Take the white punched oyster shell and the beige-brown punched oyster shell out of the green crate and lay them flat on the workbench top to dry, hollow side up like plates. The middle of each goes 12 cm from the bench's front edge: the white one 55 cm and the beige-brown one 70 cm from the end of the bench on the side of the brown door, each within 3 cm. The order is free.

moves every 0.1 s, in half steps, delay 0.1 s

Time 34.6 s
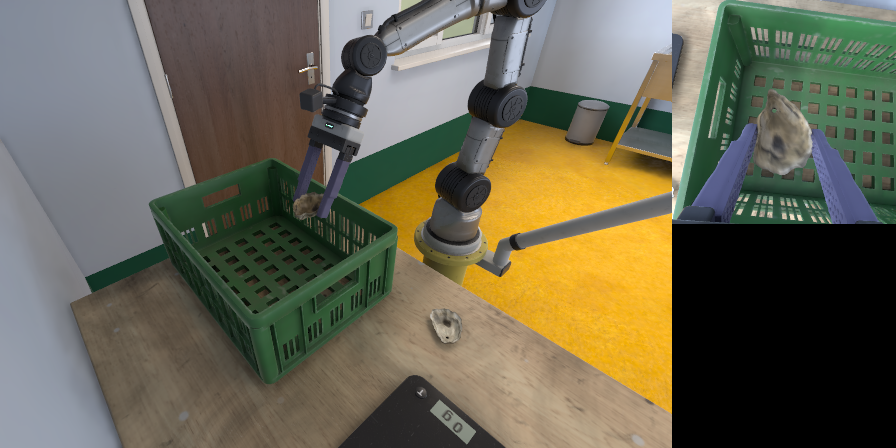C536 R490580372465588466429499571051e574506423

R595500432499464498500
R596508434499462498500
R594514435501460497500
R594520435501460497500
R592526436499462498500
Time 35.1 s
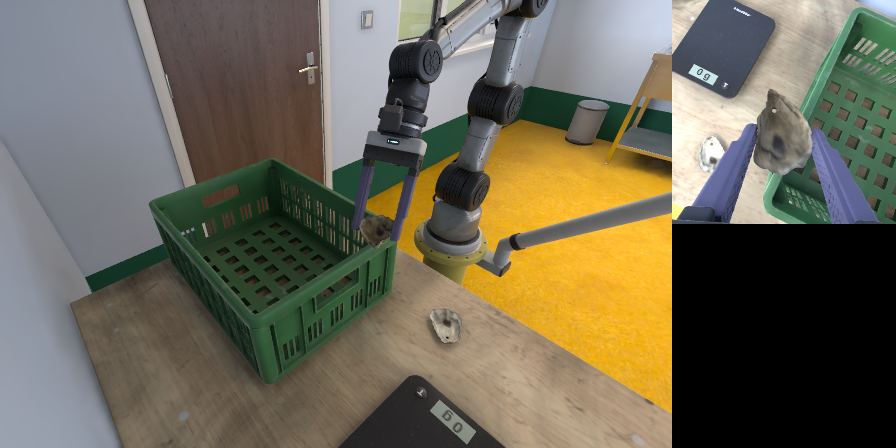C536 R516581355480588458409499542051e580507430

R591532439499462498500
R593538440501462497500
R591544441501462497500
R587552443499464498500
R585558447499466498500
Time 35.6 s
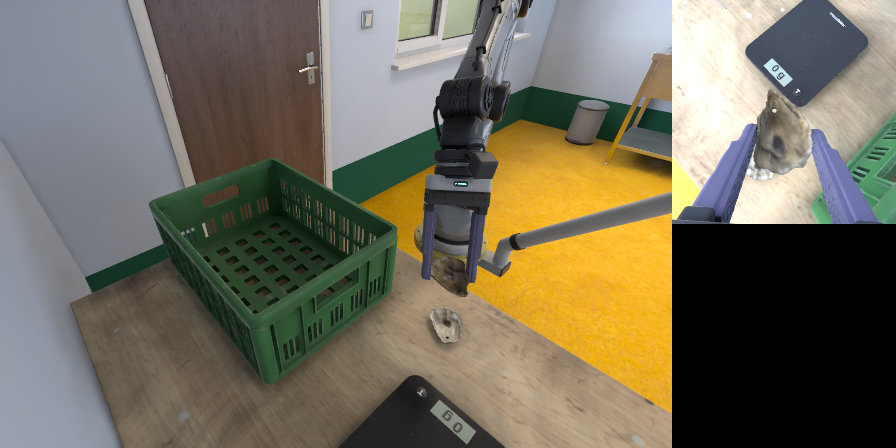C536 R539590342494589455401499511051e574507430

R583564451501468497500
R577572454502470499500
R570576458500474500500e482504422
R565580464499478498500
R554582470499482498500
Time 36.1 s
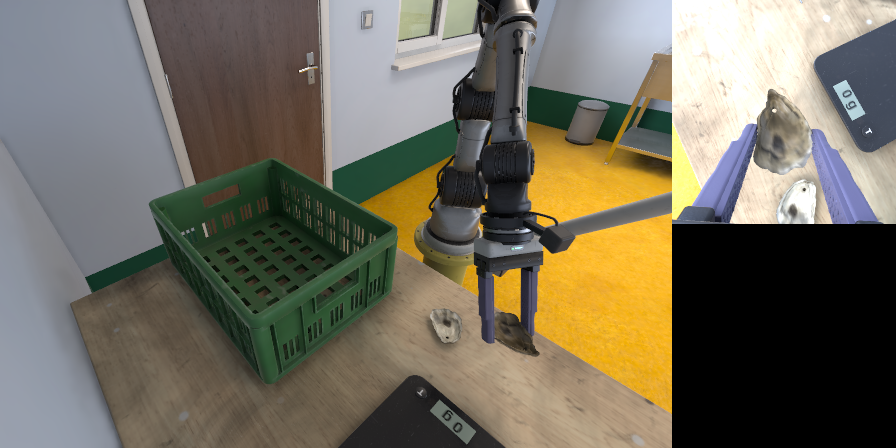C536 R563610329508589456402500481051e568507414

R541576478497486499500
R528566484498492501500
R517556490500496500500
R509544495
R503530498500498500500
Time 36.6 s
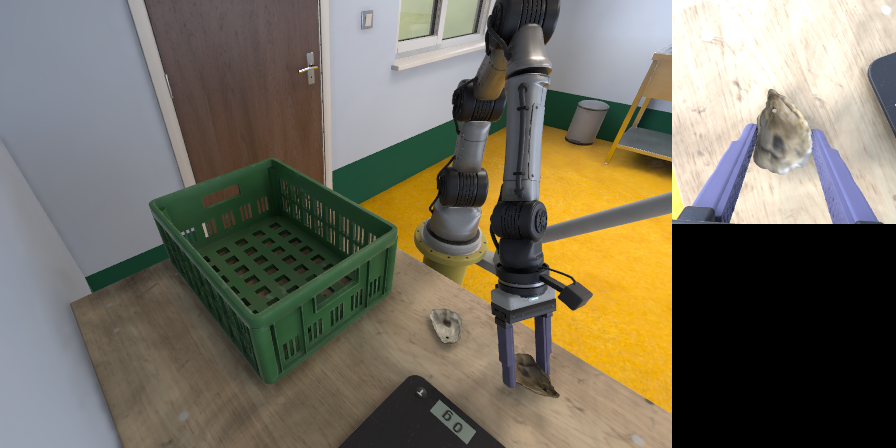C536 R572628324513589457404500472051e568514398

R502518499
hold
R498502501500500500529
hold
R500500500
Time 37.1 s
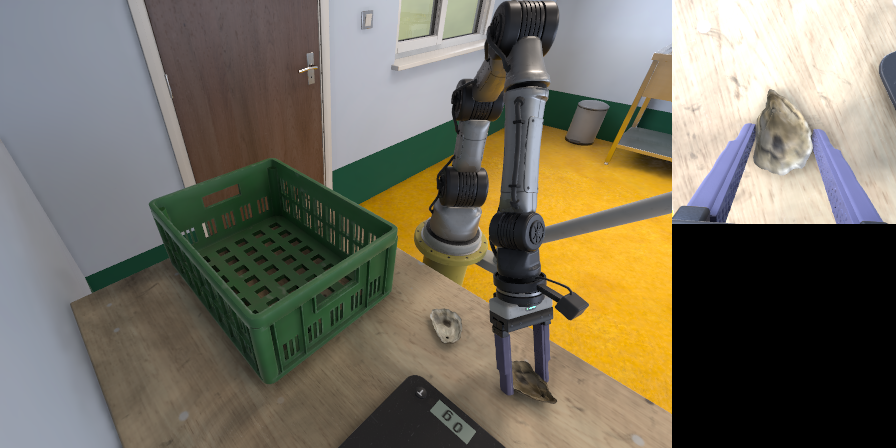C536 R572631324513589457404500471062e568518396

hold
hold
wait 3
R498488501
R499472503
R499456503
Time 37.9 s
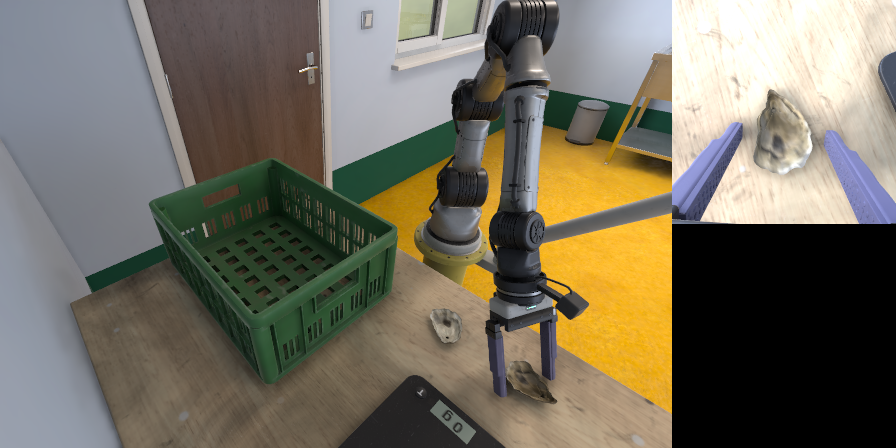C536 R572630324513589457404500471080e568517396

R500444504
R499432505
R498426508
R497430507
R497438507
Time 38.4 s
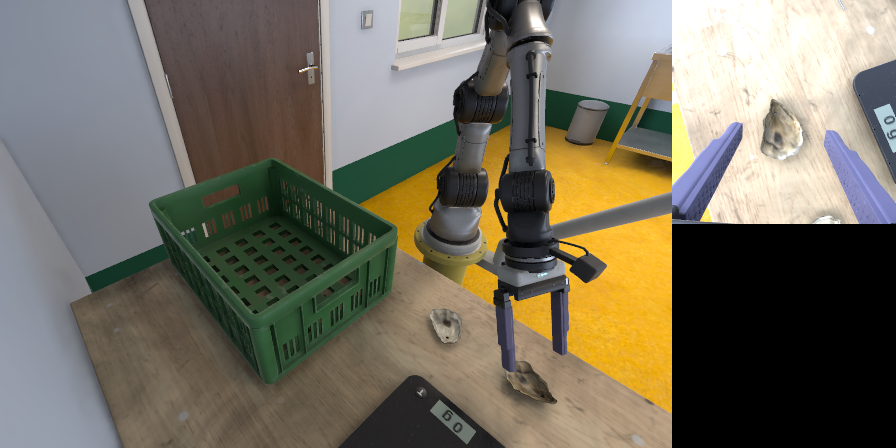C536 R571614326513589457404500471080e568508406

R498452504
R499466503
R501482502
hold
hold
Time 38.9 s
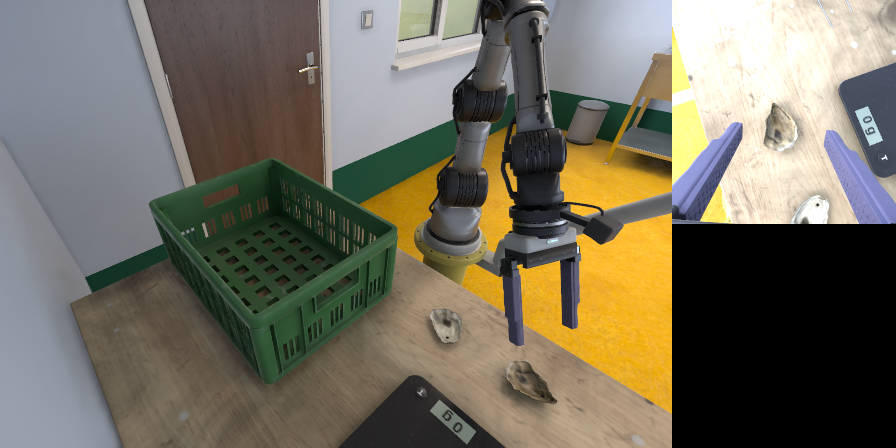C536 R571602327513589457404500471080e569506415

hold
hold
hold
hold
hold
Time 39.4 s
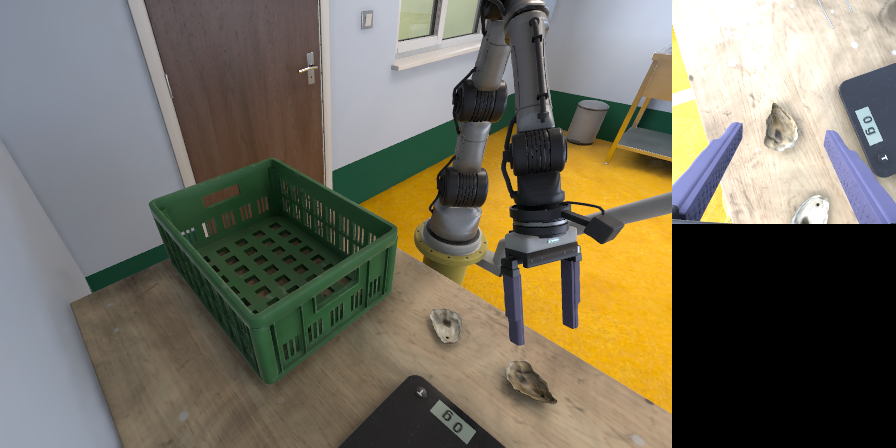C536 R571602327513589457404500471080e569506414

hold
hold
hold
hold
hold
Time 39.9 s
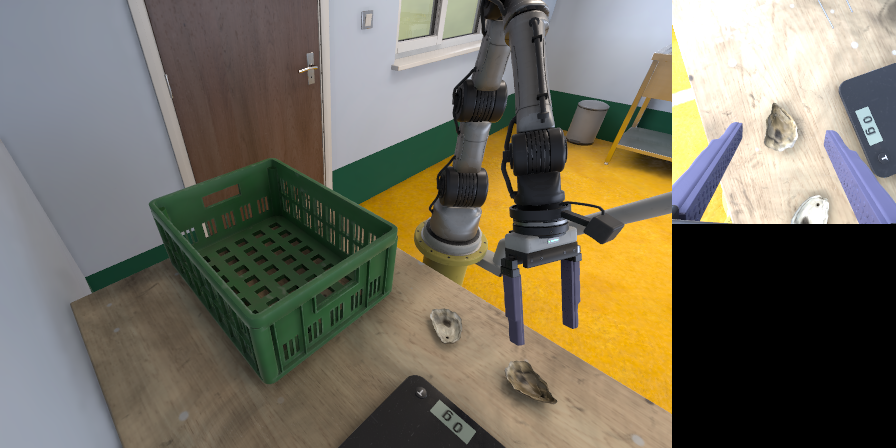C536 R571602327513589457404500471080e569506414

done
